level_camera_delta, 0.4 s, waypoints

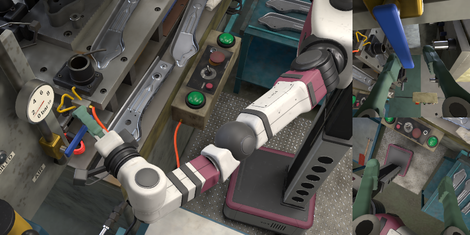R 305 673 1134, -23 96 -14, 19 19 96, 100. L -193 659 423, -64 12 76, -19 -98 0, 40. Camera 2023, -1 84 55, 100 1 0

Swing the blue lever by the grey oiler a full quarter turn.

R500500499 L536494481489502493556
